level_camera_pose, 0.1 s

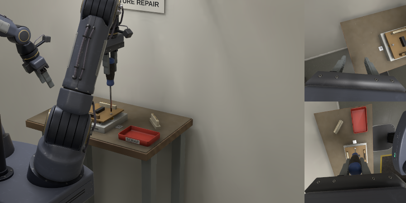R -149 552 1711, 0 100 0, -55 0 -83, 29. L -408 648 1853, 34 90 26, 60 1 -80, 58. Base. Camera 769, 0 37 93, 100 0 0
R463638678500600500445500417029 L398662713534590526560501420058 B500500500

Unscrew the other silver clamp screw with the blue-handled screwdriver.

R463638678500600500412500453000
